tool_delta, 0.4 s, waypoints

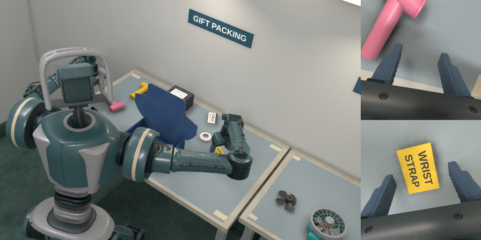R 291 1271 1305, -9 97 21, 93 0 38, 74. L -287 1237 1585, 20 97 -14, -52 -2 -85, 52. Base. Camera 1312, 6 65 76, 100 -9 0

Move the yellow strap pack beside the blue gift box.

R500500500500500500500 L521447499495498532500 B499500500
